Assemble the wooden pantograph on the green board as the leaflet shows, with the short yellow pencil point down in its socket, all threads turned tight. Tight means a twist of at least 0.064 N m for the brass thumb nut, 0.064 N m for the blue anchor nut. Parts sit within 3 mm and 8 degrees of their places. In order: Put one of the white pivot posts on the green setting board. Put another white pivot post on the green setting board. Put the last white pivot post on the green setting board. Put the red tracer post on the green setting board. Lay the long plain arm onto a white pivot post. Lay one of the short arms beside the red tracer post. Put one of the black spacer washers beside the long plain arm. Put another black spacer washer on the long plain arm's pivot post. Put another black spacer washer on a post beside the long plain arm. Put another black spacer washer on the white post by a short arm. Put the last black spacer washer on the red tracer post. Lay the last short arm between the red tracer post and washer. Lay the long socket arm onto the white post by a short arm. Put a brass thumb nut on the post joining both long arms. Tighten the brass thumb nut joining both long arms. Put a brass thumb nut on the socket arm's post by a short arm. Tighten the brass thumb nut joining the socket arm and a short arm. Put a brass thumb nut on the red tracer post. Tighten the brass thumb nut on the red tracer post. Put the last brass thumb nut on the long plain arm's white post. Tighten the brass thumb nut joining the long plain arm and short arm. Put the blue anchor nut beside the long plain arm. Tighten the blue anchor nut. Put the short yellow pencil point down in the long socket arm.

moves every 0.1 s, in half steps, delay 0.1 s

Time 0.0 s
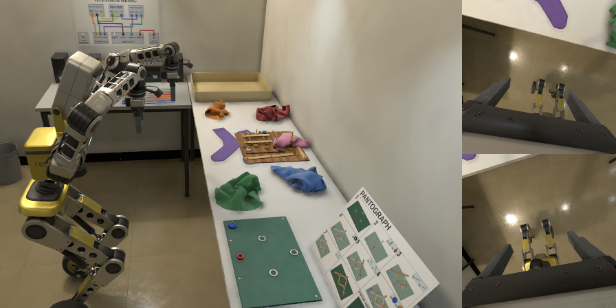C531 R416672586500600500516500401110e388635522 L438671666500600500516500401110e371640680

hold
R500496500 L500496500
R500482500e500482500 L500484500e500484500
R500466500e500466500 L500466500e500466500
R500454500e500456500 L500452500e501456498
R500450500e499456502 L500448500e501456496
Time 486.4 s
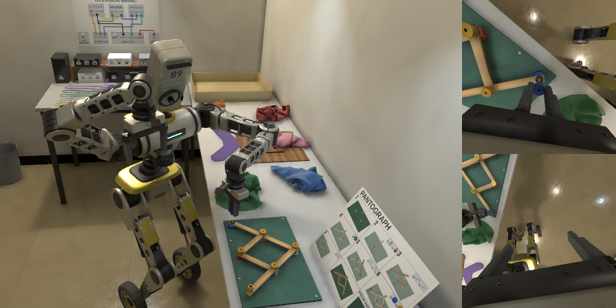C531 R443649491500600500430500429110e380628496 L512733530500600500443500582023e546680594

L500510500
L499510502
L499512502
L500510500
L500510500
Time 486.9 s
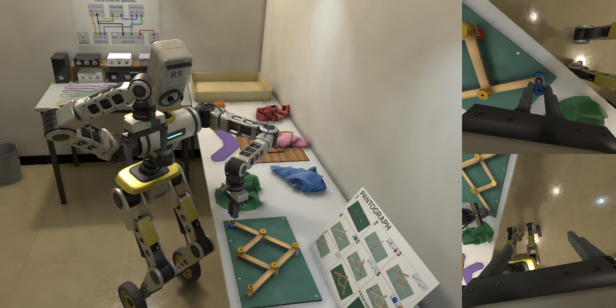C531 R443649491500600500430500429110e380628496 L512736531500600500443500582023e545681595

L500510500
L500510500
L500510500
L500510500
L500510500
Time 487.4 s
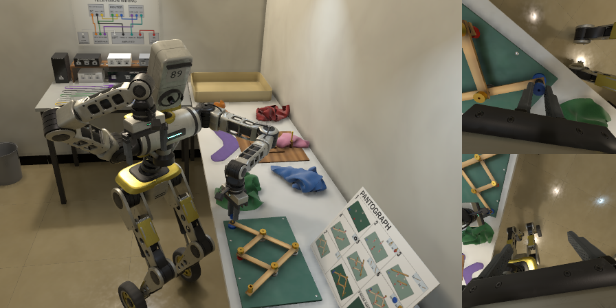C531 R443649491500600500430500429110e380628496 L512738531500600500443500582023e545683595

L500510500
L500510500
L500510500
hold
L500502500
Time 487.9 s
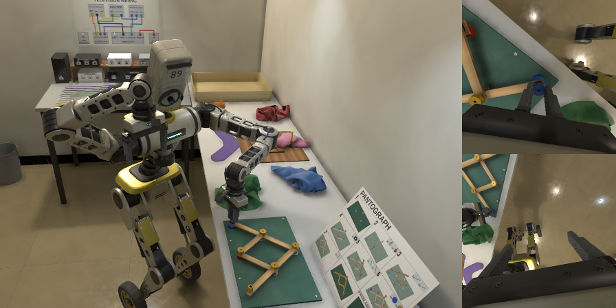C531 R443649491500600500430500429110e380628496 L512741531500600500443500582023e545684595

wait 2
L500504500
L500506500500508500500
L500506500500548500500
L500506500500590500500
L500506500500612500500
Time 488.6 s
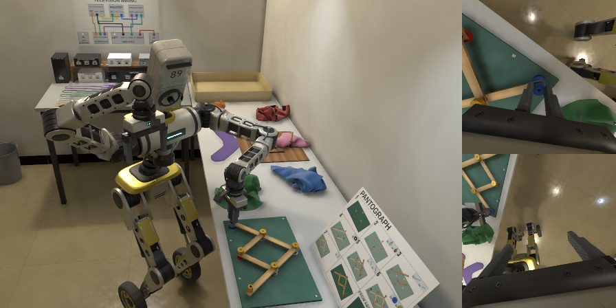C531 R443649491500600500430500429110e380628496 L512741530500600500464500593023e545684595

L500506500500616500500
L500506500500618500500
L500506500500618500500
L500506500500618500500
L500506500500618500500
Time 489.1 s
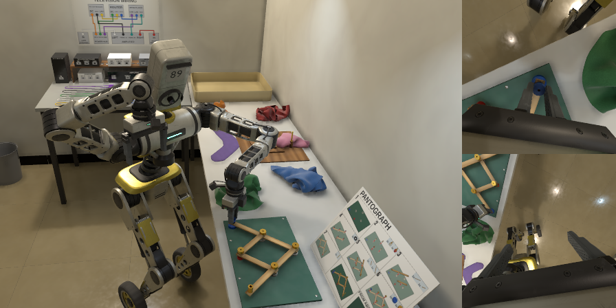C531 R443649491500600500430500429110e380628496 L512741531500600500564500577023e545683594

L501506498500618500500
L501506498500618500500
L501506498500618500500
L501506498500618500500e500492500
L501506498500618500500
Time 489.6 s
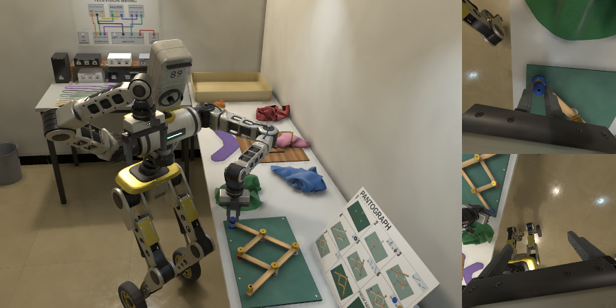C531 R443649491500600500430500429110e380628496 L512741531500600500600500492023e545682594

L501506498500618500500
L500506500500618500500
L500506500500618500500
L500506500500618500500
L500506500500616500500
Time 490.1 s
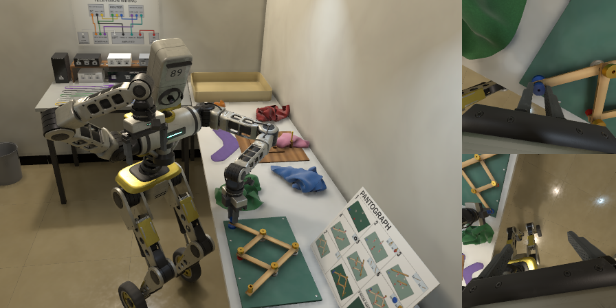C531 R443649491500600500430500429110e379627496 L512741531500600500540500409023e545680594

L500506500500618500500
L500506500500618500500
L500506500500618500500
L500506500502618501500
L500506500502618501500
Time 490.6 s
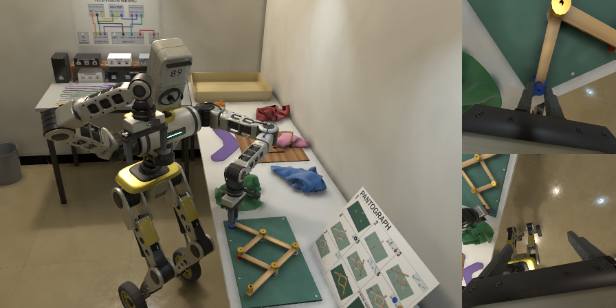C531 R443649491500600500430500429110e379627496 L512741530500600500431500428023e545679594

L500506500500618500500
L500506500500618500500
L500506500500610500500
L500506500500570500500
hold
